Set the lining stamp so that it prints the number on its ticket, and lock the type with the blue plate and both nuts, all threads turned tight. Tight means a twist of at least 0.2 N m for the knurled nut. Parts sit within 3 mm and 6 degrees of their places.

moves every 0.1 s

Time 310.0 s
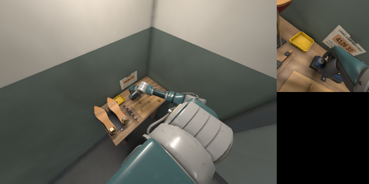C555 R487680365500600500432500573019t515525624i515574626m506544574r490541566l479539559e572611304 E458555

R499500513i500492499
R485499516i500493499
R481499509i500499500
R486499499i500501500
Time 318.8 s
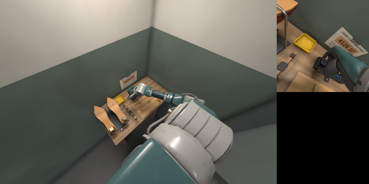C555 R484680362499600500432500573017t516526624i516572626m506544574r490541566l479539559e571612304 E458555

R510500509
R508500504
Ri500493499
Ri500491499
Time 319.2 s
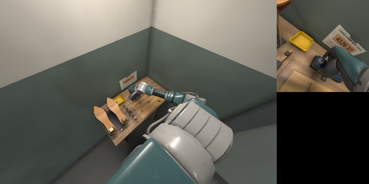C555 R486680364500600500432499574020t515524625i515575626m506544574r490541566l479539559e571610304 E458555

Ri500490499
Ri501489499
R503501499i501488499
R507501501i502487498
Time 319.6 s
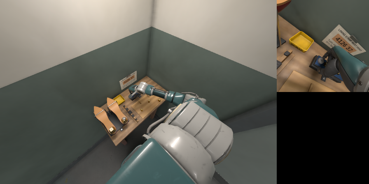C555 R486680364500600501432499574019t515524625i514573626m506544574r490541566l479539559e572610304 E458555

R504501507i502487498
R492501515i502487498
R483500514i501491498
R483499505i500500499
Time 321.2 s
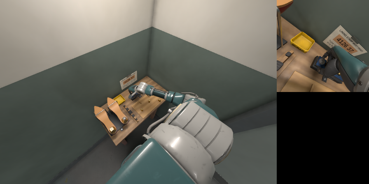C555 R487680364500600500432500573020t516525624i515575626m506544574r490541566l479539559e572610304 E458555

R506500510t499499500
R492500515i500491499
R483499514i500493499
R483499505i500499500
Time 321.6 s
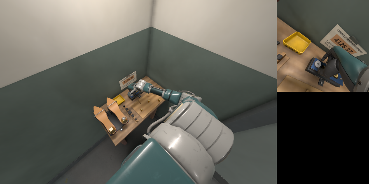C555 R483680370500600500432500574017t514522624i515566625m506544574r490541566l479539559e567611307 E458555

R488499496i500502500
R490499492t502504500i500503500
R488499492t505506500
R486499494t507508500
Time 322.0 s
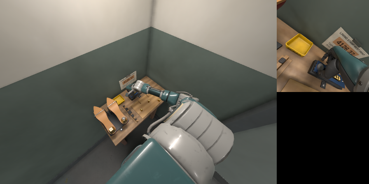C555 R479680368501600500432501573025t510516625i515569625m506544574r490541566l479539559e564613307 E458555

R493499488t508511499
R508499476t507514499
R518500476t504512498
R517499491t499501500
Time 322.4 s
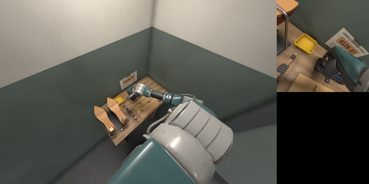C555 R483680361500600500432500574012t518529624i515569625m506544574r490541566l479539559e569613303 E458555

R512499505t497496500
R510500510
R511499511i499498500
R514500509i499495500
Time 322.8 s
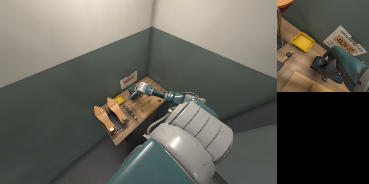C555 R486680364500600500432500573020t515525624i515575626m506544574r490541566l479539559e572610304 E458555

R507500510i499492499
R493500515i500491499
R482499515
R482499506i500500501
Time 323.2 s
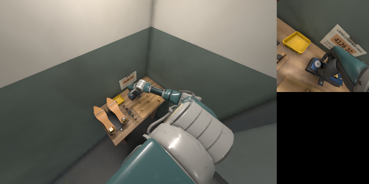C555 R483680370500600500432500574018t514522624i515567625m506544574r490541566l479539559e567611307 E458555

R488500495i500502500
R490499491
R488499492t505506500
R486499494t507507500i500501500
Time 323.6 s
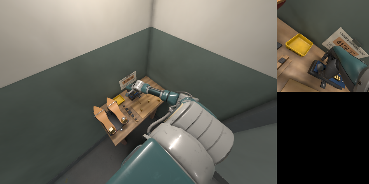C555 R479680368501600500432501573025t510516625i515569625m506544574r490541566l479539559e564613307 E458555

R493499487t508510500
R507499475t508514499
R518500476t505512499
R518499492t499501500
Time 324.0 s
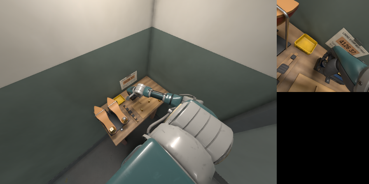C555 R483680360500600500432500574013t519529624i515569625m506544574r490541566l479539559e569613303 E458555

R512499506t497497500
R509500511t497496500
R511499510t498497500
R514499508i498495499
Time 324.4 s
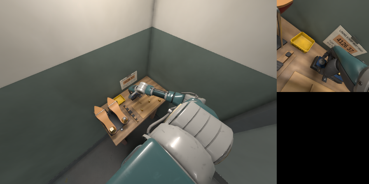C555 R486680364500600500432500573020t515525624i515575626m506544574r490541566l479539559e572610304 E458555

R507500510i499493499
R493500515i500491499
R482499514
R482499505i500500501
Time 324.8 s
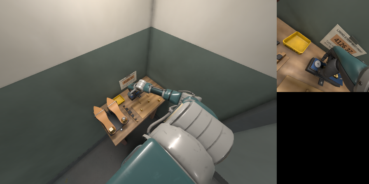C555 R483680370500600500432500574018t514523625i515567625m506544574r490541566l479539559e567611307 E458555

R488500496i500502500
R490499492i500502500
R491499492t505505500
Rt508507500
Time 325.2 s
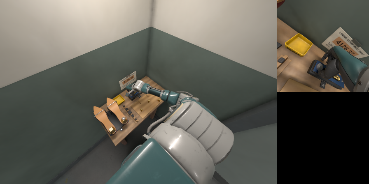C555 R480680368501600500432500573023t508518624i515569625m506544574r490541566l479539559e564613307 E458555

Rt510509500
R496499497t512511499
Rt513512499
Rt514513498
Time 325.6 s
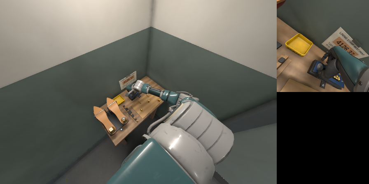C555 R480680368501600500432501573023t509518625i515569625m506544574r490541566l479539559e564613307 E458555

Rt514514498
Rt515515498
Rt515516497
Rt515517497
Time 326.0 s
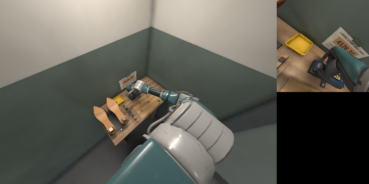C555 R480680368501600500432501573023t513519625i515569625m506544574r490541566l479539559e564613307 E458555

R497498496t514519497
R503497493t513520496
R506495492t512520496
R505492495
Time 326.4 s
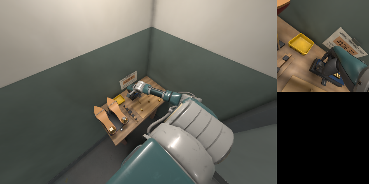C555 R483679366500600500432500573008t526534623i515569625m506544574r490541566l479539559e567612306 E458555

R504489499t501508498e508491504
R506487500500500500500t495497501
R514487502t490488503i500501500
R527492503500499500500t490487503
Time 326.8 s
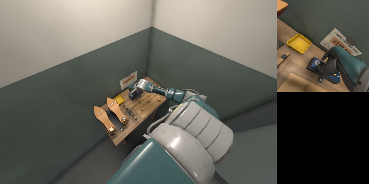C555 R487675367500600500432500573011t519531624i515569625m506544574r490541566l479539559e572608307 E458555

R539497506500498500500t494490501i500501500
R548499508500497500500t497495500i500501500
R552499509t499497500i500501500
R552499510500498500500
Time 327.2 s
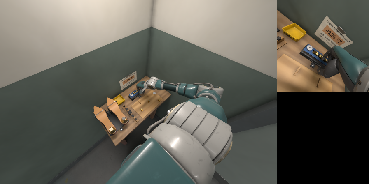C555 R506675370500600500430500571019t515523624i515570625m506544574r490541566l479539559e583594308 E458555

R552499509500497500500t500498500i500501500
R552499509500497500500
R551500508500498500500i500501500
R546503508e506475505
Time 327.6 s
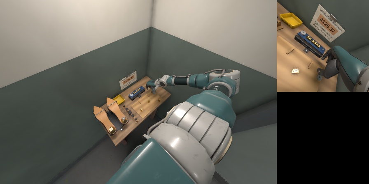C555 R528675375500600500427500568021t515522624i515571625m506544574r490541566l479539559e589575313 E458555

R539506507501499500500e508501490
R527513503
R517516501500499500500
R507515499
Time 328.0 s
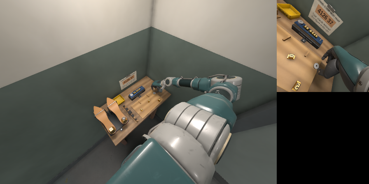C555 R538680377500600500426500568021t515522624i515572625m506544574r490541566l479539559e591579308 E458555

R501510499
R498505498
hold
R499499499
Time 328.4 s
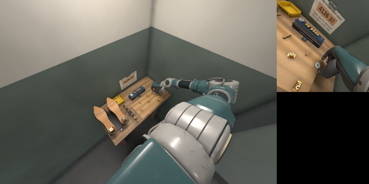C555 R538683377500600500426500568021t515522624i515572625m506544574r490541566l479539559e591583307 E458555

hold
hold
R499499498
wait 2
R499499497
hold
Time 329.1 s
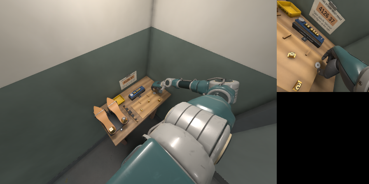C555 R538683377500600500426500568021t515522624i515572625m506544574r490541566l479539559e591583307 E458555

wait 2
R499500499
R499502499
R500504498
R500504498
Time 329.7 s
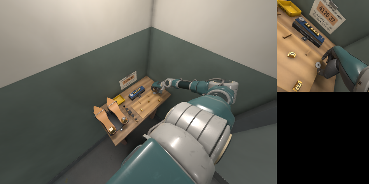C555 R538684377500600500426500568021t515522624i515572625m506544574r490541566l479539559e590584306 E458555

R499504498
R499505499
R499505499
R499505499
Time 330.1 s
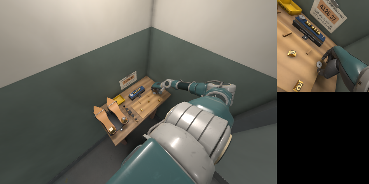C555 R538686377500600500426500568021t515522624i515572625m506544574r490541566l479539559e590587306 E458555

R499505498
R500504498
R500503499
R499503499
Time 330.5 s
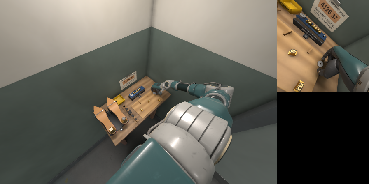C555 R539688377500600500426500568021t515522624i515572625m506544574r490541566l479539559e589590305 E458555

R499503498
R499503498
R500502499
R500502499
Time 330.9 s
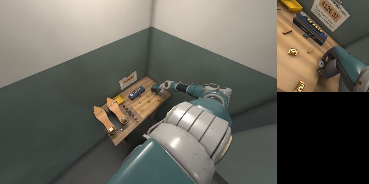C555 R538690377500600500426500567021t515522624i515572625m506544574r490541566l479539559e588592304 E458555

R499502499
R499499498
hold
Ri500501500
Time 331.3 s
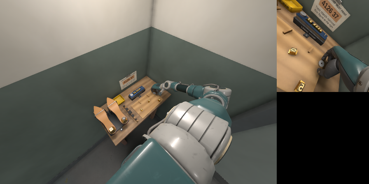C555 R539690377500600500426500568021t515521624i515571625m506544574r490541566l479539559e588592304 E458555

hold
Ri499501500
Ri499501500
hold
Rt500504500i500495500
hold
Rt500504500i500495500
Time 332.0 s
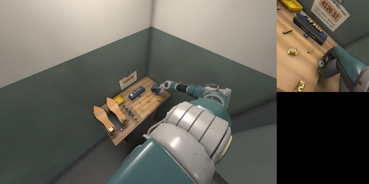C555 R538690377500600500426500568016t515525624i515568625m506544574r490541566l479539559e588592304 E458555

Rt500504500i500495500
Ri500495500
Rt500503500i501494500
Rt500501500i501497499
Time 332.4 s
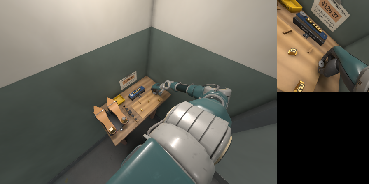C555 R538690377500600500426500568013t515527624i515565626m506544574r490541566l479539559e588592304 E458555

Rt500505499i501494498m500500499r500500499l500500499
Rt500510497i501490497m500500497r500500497l501500497
Rt501511497i501490497
Rt501511497i501489497m500500497r500500497l501501497
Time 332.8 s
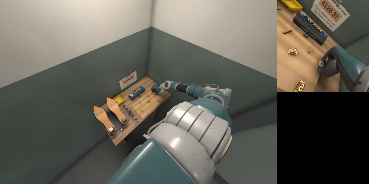C555 R538690377500600500426500567011t516528624i515564625m506544571r490541563l479539556e588592304 E458555

Rm500500497r500500497
Rm500500497l500500498
Rm500500497r500500497l500500498
hold
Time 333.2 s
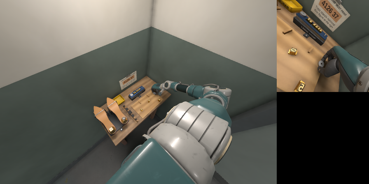C555 R538690377500600500426500568010t516528624i515564625m507544568r491541559l479540554e588592304 E458555

Rm500500497r500501497l500501498
R499497499
R499494499m500500497r499501498
R499489499500500499500r499501499l500501499
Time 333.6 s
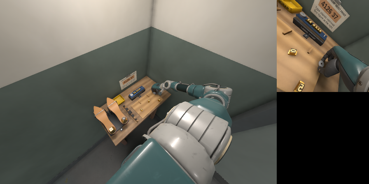C555 R538689377500600500426500568010t516528624i515564625m507544564r490542557l479541552e588591304 E458555

R499481499
R496473499m500501499r500501499l500501499
R488470503500501500500
R477472507500502500500
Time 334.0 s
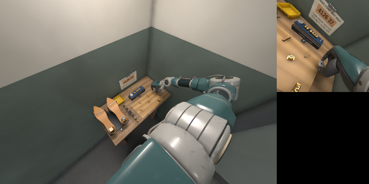C555 R535679378501600500427500568011t516528624i515564625m507545563r490543556l478542551e590581309 E458555

R465480512500503500500
R456488515500503500500
R453495516499504501500
R455498516500504500500
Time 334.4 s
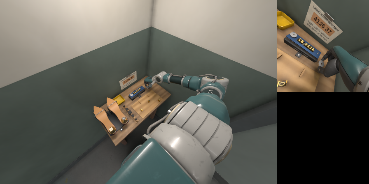C555 R518675385500600499430501572011t516529624i515564625m507545563r490543556l478542551e585585313 E458555

R461500513500503500500
R469499509501502500500
R483499504
R494500501500501500500
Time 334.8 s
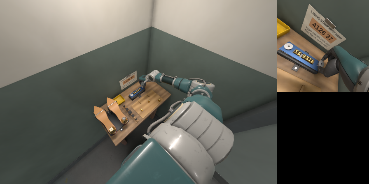C555 R508675389501600500432501573011t516529624i515564625m507545563r490543556l478542551e576595315 E458555

hold
R500500498
R500499498501500500500
hold
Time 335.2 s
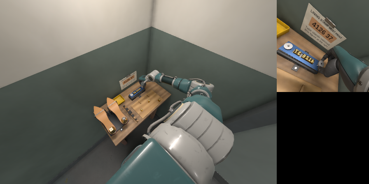C555 R508675389501600500432501574011t516529624i515564625m507545563r490543556l478542551e576595315 E458555

hold
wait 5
R500500498
R500501497
R500502497
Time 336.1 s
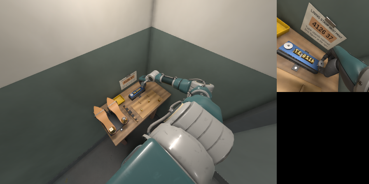C555 R508676389501600500432501574011t516529624i515564625m507545563r490543556l478542551e576595315 E458555

R500502497
R500502498t499510498
R500502498
R500502499
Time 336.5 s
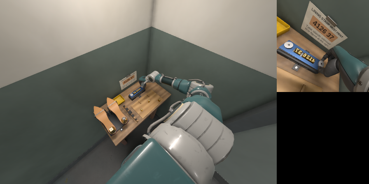C555 R508677388501600500432501574011t515528624i515564625m507545563r490543556l478542551e575596315 E458555

R500502499
R500503498
R500503498
R500503498
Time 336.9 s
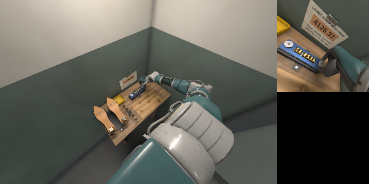C555 R508679389501600500432501574011t515528624i515564625m507545563r490543556l478542551e575597314 E458555

R500502498
R500503498
R499502498
R500498498
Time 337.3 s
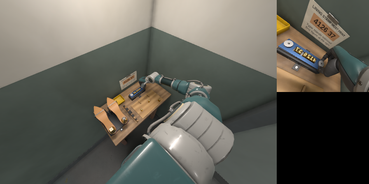C555 R508680389501600500432500574010t515529624i515564625m507545563r490543556l478542551e574597315 E458555

hold
R500498498
hold
hold
hold
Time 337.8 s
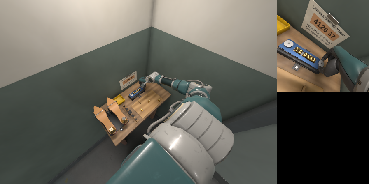C555 R508679388501600500432501574010t515529624i515564625m507545563r490543556l478542551e575597314 E458555

R499499497500514500500t501511497i502487497e497516489
R499500497500528500500t501512496i502486496
R500500498500535501500t502513496e487535476
R500500498500542500500
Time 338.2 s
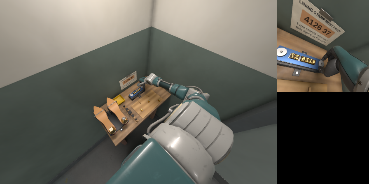C555 R508679388500600499458500591010t514529624i515564626m507545563r490543556l478542551e572606308 E458555

R500500498500549500500t503510497i502488496
R500500498501538500500t501504499i501495499
R500499498501518499500t499500500i500501500
Rt500499500i500501500
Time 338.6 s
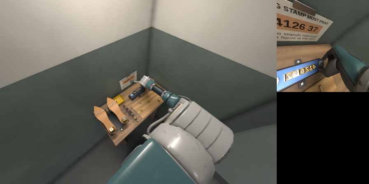C555 R508679389500600500505500600012t514529624i515565626m507545563r490543556l478542551e562618302 E458555

Rt500498500i500501500
R500500499500500500500t500498500i500502500
Rt500497500i500503500
Rt500498500m500500501
